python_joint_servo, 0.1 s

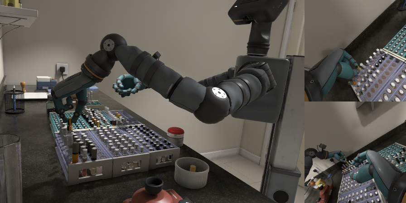R joints 60 13 -60 89 -106 30 -119, 467 199 193, -29 91 -28, 94 33 10, 26, tips 15 27 125, 24 67 125, 7 67 125, -10 40 66, -22 39 59. L joints 59 66 -31 79 62 -79 29, 523 444 142, 7 -15 -99, -91 -42 0, 0, tips 15 -37 124, 16 -58 125, 6 -45 62, -10 -43 56, -22 -42 51. Torso joints 732. Camera 153 969 332, 27 -94 -20, -95 -29 8
right.servo_j([1.053, 0.225, -1.040, 1.556, -1.856, 0.522, -2.072])
right.gripper.move(0.026)
right.move_thumb(0.015, 0.027, 0.125)
right.move_index(0.024, 0.067, 0.125)
right.move_middle(0.007, 0.067, 0.125)
right.move_ring(-0.010, 0.040, 0.066)
right.move_little(-0.022, 0.039, 0.059)
left.servo_j([1.037, 1.155, -0.546, 1.374, 1.075, -1.377, 0.500])
left.gripper.move(0.000)
left.move_thumb(0.015, -0.037, 0.124)
left.move_index(0.016, -0.058, 0.125)
left.move_middle(0.006, -0.045, 0.062)
left.move_ring(-0.010, -0.043, 0.056)
left.move_little(-0.022, -0.042, 0.051)
torso.move(0.732)

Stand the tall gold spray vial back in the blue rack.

right.move_little(-0.021, 0.039, 0.059)
left.servo_j([1.012, 1.168, -0.539, 1.390, 1.081, -1.353, 0.509])
left.move_thumb(0.017, -0.047, 0.121)
left.move_index(0.018, -0.047, 0.122)
left.move_little(-0.021, -0.042, 0.051)
